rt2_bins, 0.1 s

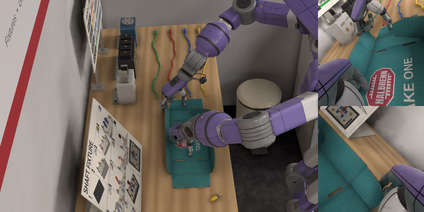R 609 -38 23, 0 0 -100, 88 47 0, 47, tips 15 4 123, 15 89 124, 6 44 74, -10 40 66. L 546 163 16, 1 0 -100, -69 73 -1, 51, tips 14 -1 124, 13 -90 125, 6 -44 73, -10 -40 65. Base. Camera 334 1500 1498, 15 -71 -68, -99 -16 -6

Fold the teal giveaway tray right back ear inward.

0 117 126 128 128 128 139 130 128 128 128 128 128 128 128 128 128 128 128 128 128 128 128 128 128 128 125 128 128 128 128 128 128 128 128 128 128 128 128 128 128 128
